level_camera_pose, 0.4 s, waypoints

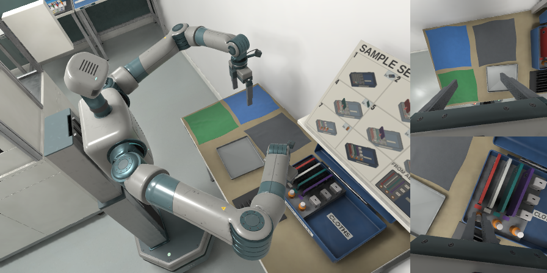R 159 1001 524, 13 98 12, 66 0 -75, 17. L 32 809 894, 0 100 0, 40 0 -91, 128. Base. Camera 1078, -14 77 63, 98 18 0
R540750381513598512566500425017 L508702473500600500540500409128 B500500500

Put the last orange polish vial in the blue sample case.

R540750381513598512566500425011
